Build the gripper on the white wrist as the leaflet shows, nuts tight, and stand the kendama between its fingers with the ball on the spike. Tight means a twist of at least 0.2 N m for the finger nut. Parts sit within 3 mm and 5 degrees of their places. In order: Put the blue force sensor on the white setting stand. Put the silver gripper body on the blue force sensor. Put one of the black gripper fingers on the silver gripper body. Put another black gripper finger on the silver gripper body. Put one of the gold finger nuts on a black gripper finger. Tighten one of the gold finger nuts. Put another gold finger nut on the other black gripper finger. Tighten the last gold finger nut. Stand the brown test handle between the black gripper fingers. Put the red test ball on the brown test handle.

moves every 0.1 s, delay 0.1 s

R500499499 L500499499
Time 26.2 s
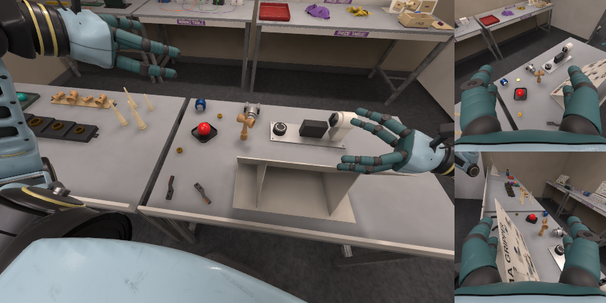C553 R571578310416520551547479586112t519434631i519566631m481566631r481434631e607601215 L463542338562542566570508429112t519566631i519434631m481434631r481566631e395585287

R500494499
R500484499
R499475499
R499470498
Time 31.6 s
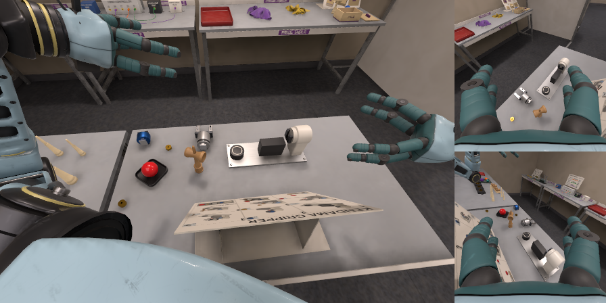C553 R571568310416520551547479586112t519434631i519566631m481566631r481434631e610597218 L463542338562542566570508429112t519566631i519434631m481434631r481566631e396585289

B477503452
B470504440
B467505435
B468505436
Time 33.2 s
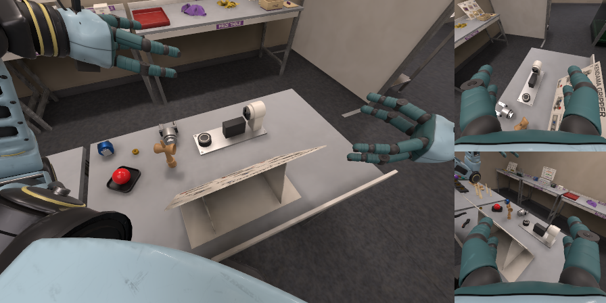C553 R571568310416520550547479586112t519434631i519566631m481566631r481434631e610597218 L463542338562542566570508429112t519566631i519434631m481434631r481566631e395585287

L477524506503503515500t500488500i500512500m500512500r500488500
L464537509505505522500t500488500i500512500m500512500r500488500
L457545511505507527500t500489500i500511500m500511500r500489500
L451551513506508531500t500489500i500511500m500511500r500489500
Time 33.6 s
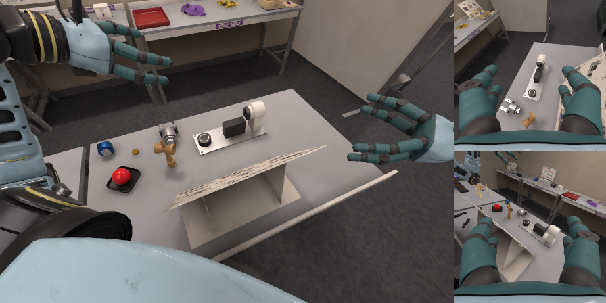C553 R571568310416520550547479586112t519434631i519566631m481566631r481434631e610597218 L456550340557549566565521427093t519554631i519445631m481445631r481555631e397592283

L447555514505510534500t500489500i500511500m500511500r500489500
L444557515505512535500t500498500i500501500m500501500r500499500
L442558514504514535500t500491500i500515500m500515500r500485500
L441558514503516534500t500497500i500504500m500504500r500496500
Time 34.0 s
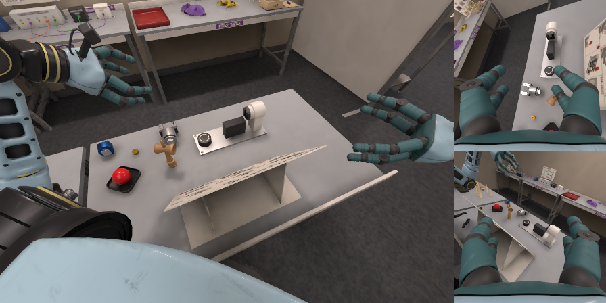C553 R571568310416520550547479586112t519434631i519566631m481566631r481434631e610597218 L439567345545563563544546423074t519544631i519454631m481454631r481546632e398598273

L441557513502517533500
L440557512502519531500i500499499m500499499r500501499
L440557512501521529500
L439557511499524526500
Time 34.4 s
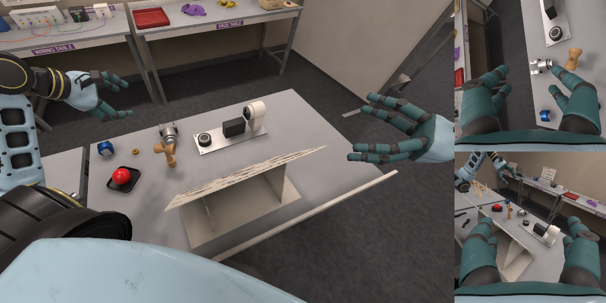C553 R571568310416520550547479586112t519434631i519566631m481566631r481434631e610597218 L420586350533574558510558419065t519541631i519459631m481459631r481541631e397600265

L439556511498526524500
L438556510497528521500
L438556509497529519500
L438556508496530516500
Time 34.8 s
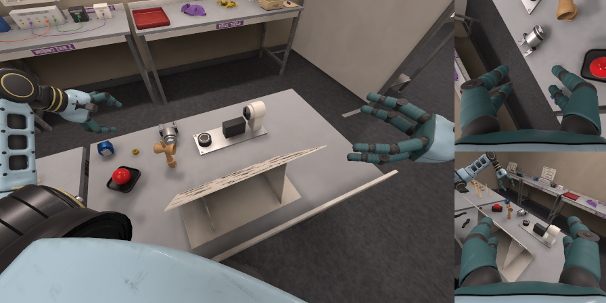C553 R571568310416520550547479586112t519434631i519566631m481566631r481434631e610597218 L401604354529583547472555421065t519541631i519459631m481460631r481541631e393596262

L438556507495531514500
L440554506495532512500
L443551506495531510500
L448545505496529508500
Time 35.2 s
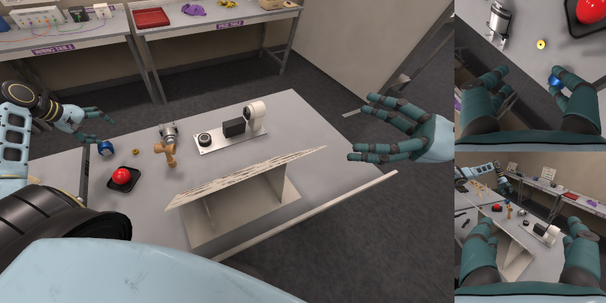C553 R571568310416520551547479586112t519434631i519566631m481566631r481434631e610597218 L382622356531589532439545435065t519541631i519459631m481460631r481541631e389588270

L455538503496525506500
L467524501498517505500
hold
L491502498
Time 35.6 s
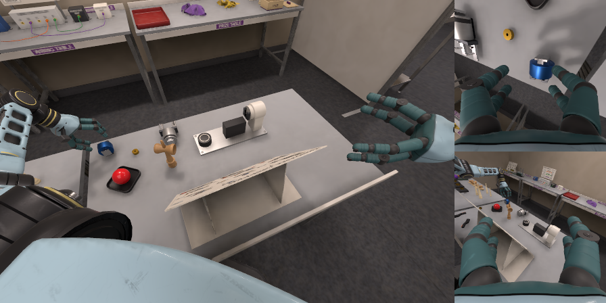C553 R571568310416520551547479586112t519434631i519566631m481566631r481434631e610597217 L369634357534592520422539452065t519541631i519459631m481460631r481541631e389580281

hold
hold
hold
hold
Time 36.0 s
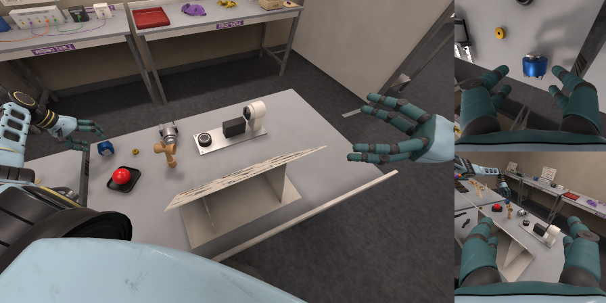C553 R571568310416520550547479586112t519434631i519566631m481566631r481434631e610597218 L367635357532593519420538453065t519541631i519459631m481460631r481541631e389580281

hold
L501498498
hold
hold
hold
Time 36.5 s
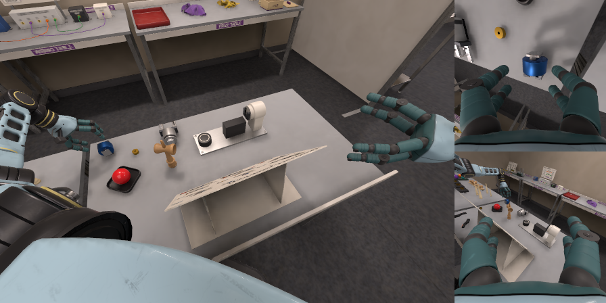C553 R571568310416520550547479586112t519434631i519566631m481566631r481434631e610597218 L367635357532593519420538453065t519541631i519459631m481460631r481541631e389580281

hold
L502511499
L502522500
L504530501
L505529502
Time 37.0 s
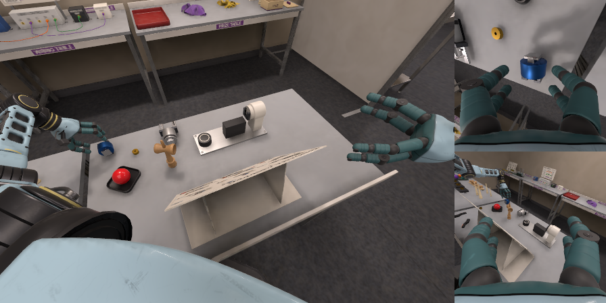C553 R571568310416520550547479586112t519434631i519566631m481566631r481434631e610597218 L368640357532593519420538453065t519541631i519459631m481460631r481541631e390582282

L506527503
L507523502
L505515502
hold
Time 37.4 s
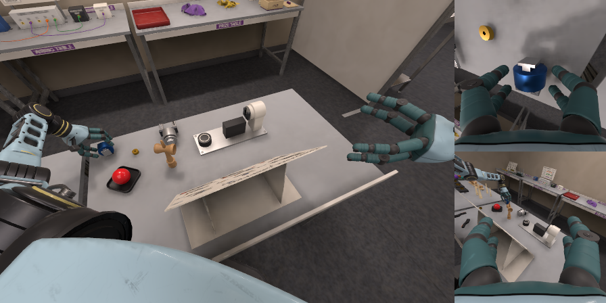C553 R571568310416520550547479586112t519434631i519566631m481566631r481434631e610597217 L370648358532593519420538453065t519541631i519459631m481460631r481541631e393584284

hold
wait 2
Lt500495499i500505500m500505500r500495500
hold
Lt500495500i500505500m500505500r500495500
